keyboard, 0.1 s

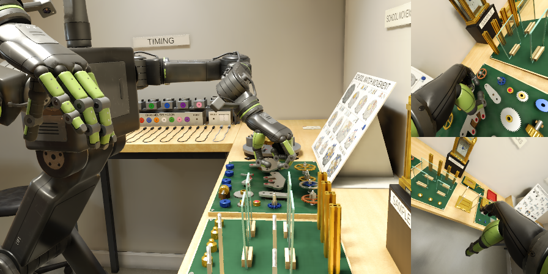R -178 90 470, 0 100 0, 93 0 -36, 96, tips 15 -12 123, 21 106 124, 4 106 125, -13 107 122, -28 104 102. L 148 276 857, 5 100 -4, -81 7 59, 7, tips 17 -31 106, 18 -63 108, 6 -44 74, -10 -40 66, -21 -39 60. Base. Camera 344, -1 21 98, 100 5 0

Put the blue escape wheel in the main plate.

L> a2 f4 s17
